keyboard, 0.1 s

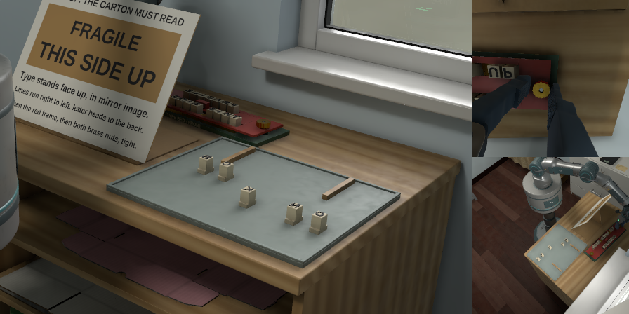R -184 535 1770, 0 100 1, -58 -1 81, 35. Base. Camera 576, 2 37 93, 100 -6 0

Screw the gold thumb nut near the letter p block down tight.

> a1 s3 q11
